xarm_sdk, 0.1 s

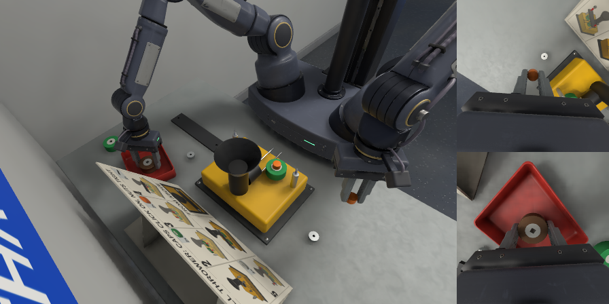R 544 -289 22, 11 8 -99, 59 -81 0, 54. L 347 249 192, 11 8 -99, 59 -80 0, 21. Base. Camera 710 280 676, -44 -48 -76, -70 71 -5
right.set_servo_cartesian([543.7, -289.0, 21.7, -180.0, -8.2, 36.4])
right.set_gripper_position(419)
left.set_servo_cartesian([346.8, 248.7, 192.2, -180.0, -7.9, 36.4])
left.set_gripper_position(160)
base.move(0.0, 0.0, 0.0)

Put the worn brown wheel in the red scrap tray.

right.set_servo_cartesian([544.4, -289.1, 20.9, -180.0, -8.1, 36.4])
right.set_gripper_position(535)
left.set_servo_cartesian([347.0, 248.4, 192.1, -180.0, -7.9, 36.4])
left.set_gripper_position(1)
base.move(0.1, 0.2, 0.0)
